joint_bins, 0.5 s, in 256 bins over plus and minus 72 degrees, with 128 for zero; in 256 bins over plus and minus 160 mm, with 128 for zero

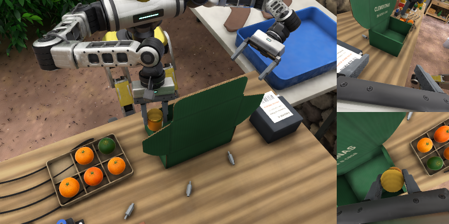R joints 111 29 -90 87 -89 95 69, 524 -135 1006, 30 -8 -95, -22 -98 1, 45. L joints 40 76 -24 108 -49 64 -49, 431 237 995, 29 -84 -45, -94 -33 1, 110. Torso joints 292. Camera 1004 -308 1724, -55 24 -80, 39 92 2

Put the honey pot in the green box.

122 98 126 108 125 123 138 91 128 128 128 128 127 128 128 255 128
